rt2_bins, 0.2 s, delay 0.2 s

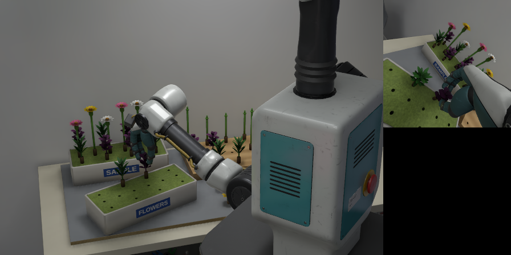R 586 -246 138, 0 0 -100, 95 -30 0, 23, tips 14 26 124, 23 65 125, 6 64 125, -10 43 56, -22 42 51. Base. Camera -402 876 989, 53 -72 -46, -81 -58 -2

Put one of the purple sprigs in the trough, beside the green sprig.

0 128 128 128 128 128 128 135 129 119 128 128 138 128 128 139 128 128 128 130 128 127 130 128 128 128
